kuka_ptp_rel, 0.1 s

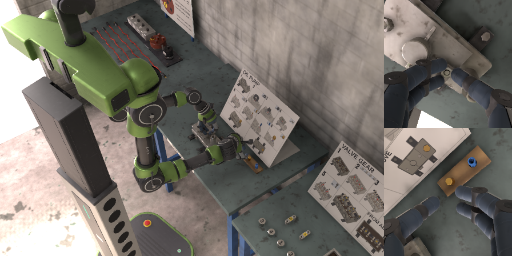R joints 21 -13 101 52 -50 92, 507 -304 959, 45 -9 -89, -72 -63 -30, 19, tips 0 -19 146, 12 17 147, -12 17 147. L joints -30 14 73 29 -60 130, 512 -78 930, 0 2 -100, 32 -95 -2, 6, tips 0 12 145, 12 -10 146, -12 -11 146. Torso joints 817. Base. Camera -474 -1052 2517, 45 49 -75, 68 -73 -8

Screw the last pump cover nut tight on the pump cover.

R: GRIP(19.1)
L: PTP_REL {A1 0.38, A2 2.10, A3 -3.07, A4 1.49, A5 -6.53, A6 -10.20}
L: GRIP(0.0)
L: SET_thumb({thumb_x 0.0, thumb_y -1.4, thumb_z -0.9})
L: SET_index({index_x 0.0, index_y 1.3, index_z -0.6})
